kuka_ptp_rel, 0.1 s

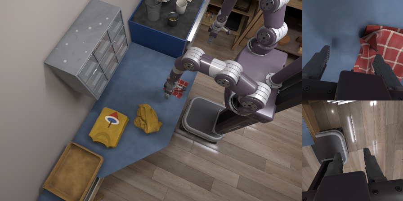R joints 30 36 33 111 -27 0 -3, 314 -336 923, 1 0 -100, 0 -100 0, 44. L joints -7 70 13 89 0 7 2, 438 143 811, 0 0 -100, -9 -100 0, 90. Torso joints 839. Base. Camera 369 620 1957, 14 -30 -94, -91 -42 0

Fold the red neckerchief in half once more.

L: PTP_REL {A1 -0.29, A2 0.08, A3 0.06, A4 -0.02, A5 -0.18, A6 -0.07, A7 0.48}
L: GRIP(70.2)
